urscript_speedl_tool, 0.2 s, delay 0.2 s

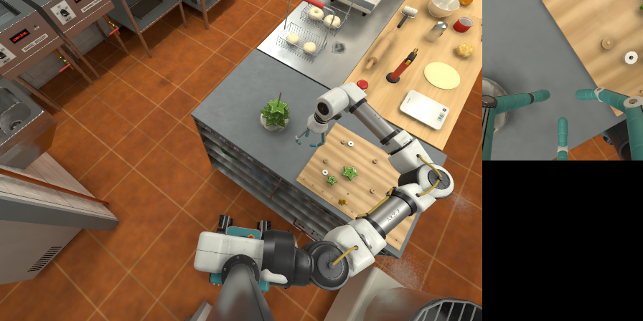R 293 898 443, -1 100 2, -20 2 -98, 43, tips 0 -28 199, 24 14 199, -24 14 199. Base. Camera 1019, 0 93 36, 100 0 0

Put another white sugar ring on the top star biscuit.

speedl(in_tool([0.141, 0.157, 0.057, -0.02, -0.02, -0.69]), a=5)
rq_move(203)
set_thumb([0.000, 0.004, -0.001])
set_index([-0.001, 0.000, 0.001])
set_middle([0.001, 0.000, 0.001])
set_base([0.000, 0.000, 0.00])
